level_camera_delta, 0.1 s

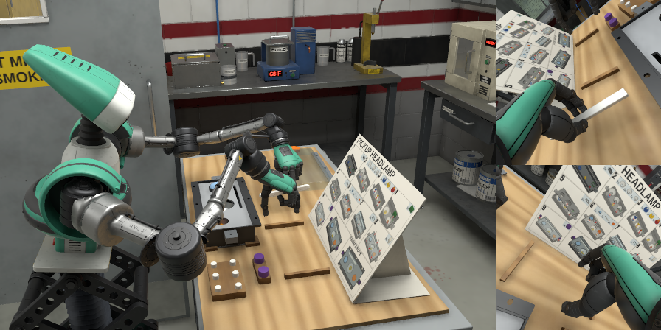R 70 638 1156, 1 100 1, 99 -1 11, 46, tips 15 5 125, 15 89 126, 6 44 75, -10 40 66, -21 39 60. L 99 691 1394, 4 100 -8, -36 9 93, 9, tips 15 -34 124, 24 -58 125, 6 -58 125, -10 -43 56, -22 -42 51. Base. Camera 773, -1 40 92, 100 3 0

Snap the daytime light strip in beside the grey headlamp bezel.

R500500500500500500501t500500500i500500500m500500500r500500500l500500499 L486485499500480500491t502483494i497510497m499508496r500500500l500500500 B500500500
